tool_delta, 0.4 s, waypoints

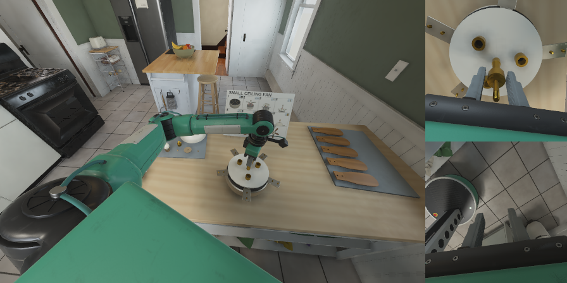R 580 378 -199, 0 100 0, 86 0 -52, 38. L 168 506 385, 0 100 0, -51 0 -86, 34. Base. Head 30 45. Camera 679, 0 71 71, 100 0 0

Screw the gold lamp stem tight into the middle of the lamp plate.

R500500500 L500499500500500496466 B500500500
